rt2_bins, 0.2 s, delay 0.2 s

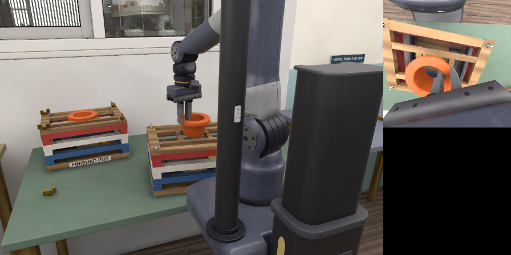R 344 111 232, 1 1 -100, -32 95 0, 17. Base. Camera -546 417 549, 88 -33 -34, -35 -94 0

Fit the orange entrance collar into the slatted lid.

0 128 128 127 128 128 128 230 128 128 128
